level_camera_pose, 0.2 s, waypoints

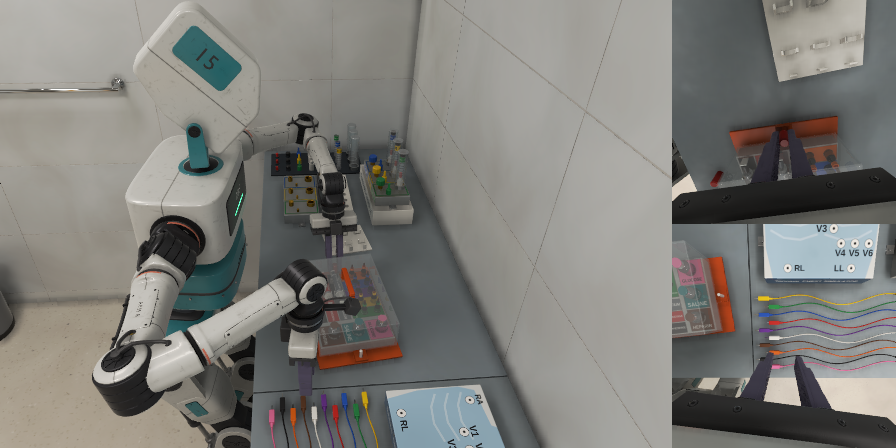R -40 825 632, 0 100 0, -5 0 -100, 39. L 15 957 1136, 4 98 -20, 98 0 20, 16. Base. Camera 994, 1 58 82, 100 -2 0
R490706408500600500495500400039 L504739534504598480598500520016 B500500500

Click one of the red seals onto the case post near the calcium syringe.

L504742534504598480598500520000
